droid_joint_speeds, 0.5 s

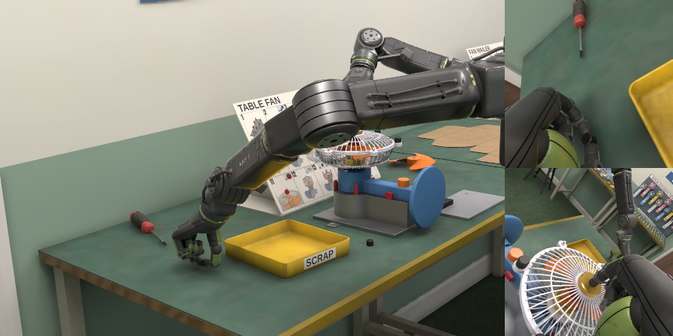R joints 72 16 -45 59 99 -98 -68, 530 -47 216, -5 17 -98, -33 93 18, 54, tips 15 -1 125, 15 94 126, 6 43 74, -10 40 66, -22 39 59. L joints 88 60 -123 73 82 -21 26, 567 447 3, 1 0 -100, -100 -1 -1, 3, tips 19 -33 106, 18 -57 109, 6 -45 63, -10 -43 56, -22 -42 51. Torso joints 416. Base. Camera -455 1348 557, 67 -70 -25, -73 -68 -5

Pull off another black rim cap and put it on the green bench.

[0.00, 0.00, 0.00, 0.00, 0.00, 0.00, 0.00, 0.59, 0.000, 0.000, 0.000, -0.002, 0.002, -0.002, 0.000, 0.000, 0.000, 0.000, 0.000, 0.000, 0.000, 0.000, 0.000, -0.03, -0.01, 0.00, -0.02, 0.00, 0.03, 0.00, 1.00, 0.000, 0.003, 0.002, 0.000, -0.003, 0.002, 0.000, 0.000, 0.000, 0.000, 0.000, 0.000, 0.000, 0.000, 0.000, 0.000, 0.000, 0.000, 0.000]
